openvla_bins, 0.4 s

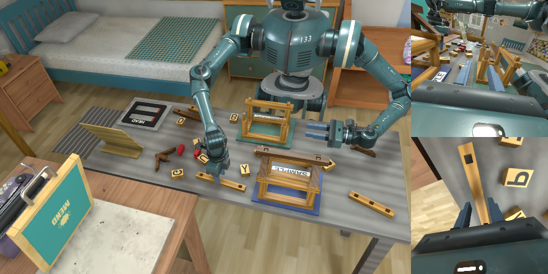R 56 156 1191, 12 70 71, 42 -68 60, 38. L 410 -27 1191, -94 -15 31, 33 -70 64, 37. Base. Camera 1001, -12 -70 -70

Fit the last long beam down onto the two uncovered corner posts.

130 142 143 126 127 127 88 128 128 128 128 128 128 85 128 128 128
